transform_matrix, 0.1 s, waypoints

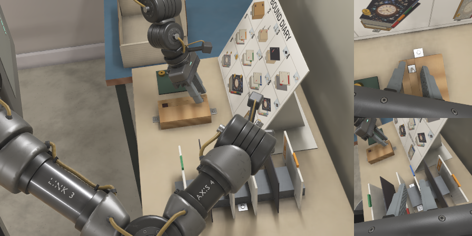R 577 -218 207, 25 67 -70, 94 -35 0, 25. L 571 133 51, 32 -20 -92, -53 -85 0, 30. Base. Camera 279 -1019 1100, 14 71 -69, 96 -27 -9
right matrix: 0.243 0.938 0.248 0.577 0.658 -0.348 0.668 -0.218 0.713 0.001 -0.701 0.207; gripper: 0.025
left matrix: 0.785 -0.528 0.323 0.571 -0.488 -0.849 -0.202 0.133 0.381 0.001 -0.925 0.051; gripper: 0.030
base: 0.000 0.000 0.000

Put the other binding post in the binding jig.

right matrix: 0.242 0.936 0.254 0.576 0.652 -0.351 0.672 -0.218 0.719 0.003 -0.695 0.207
left matrix: 0.787 -0.525 0.323 0.571 -0.486 -0.851 -0.199 0.137 0.379 -0.001 -0.925 0.079
base: 0.001 0.000 0.001
